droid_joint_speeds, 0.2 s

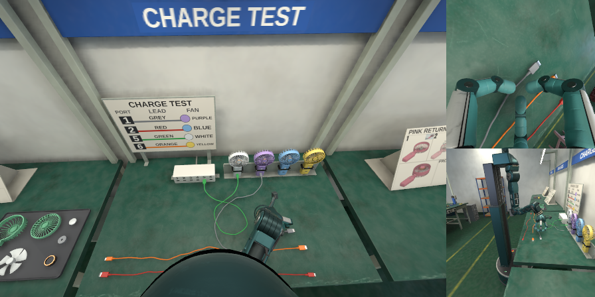R joints 36 -7 123 11 -83 109, 334 -236 35, -3 -52 -85, -89 -38 26, 19, tips 0 -18 136, 15 9 136, -15 9 136. Torso joints 676. Base. Head -3 48. Camera 109 -4 770, 67 -4 -74, -6 -100 0

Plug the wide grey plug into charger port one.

[0.40, 0.11, -0.23, 0.31, -0.01, -0.54, 0.87, 0.000, 0.000, 0.000, 0.000, 0.000, 0.000, 0.000, 0.000, 0.000, 0.000, 0.000, 0.000, 0.00, 0.00, 0.00]
